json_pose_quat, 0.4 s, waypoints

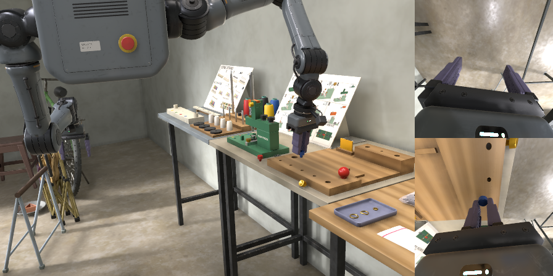R -11 -561 884, 16 6 -99, -35 94 0, 18. L 468 221 821, 0 0 -100, 0 100 0, 94. Base. Camera -1126 -71 1268, 95 -16 -26, -19 -98 -7
{"right": {"position": [-0.011, -0.561, 0.884], "rotation": [0.085, -0.179, 0.980, 0.014], "gripper": 0.018}, "left": {"position": [0.468, 0.221, 0.821], "rotation": [0.000, 0.000, -1.000, 0.000], "gripper": 0.094}, "base": [0.000, 0.000, 0.000]}

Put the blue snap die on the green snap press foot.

{"right": {"position": [0.083, -0.587, 0.935], "rotation": [0.108, -0.380, 0.918, 0.031], "gripper": 0.000}, "left": {"position": [0.469, 0.220, 0.821]}}
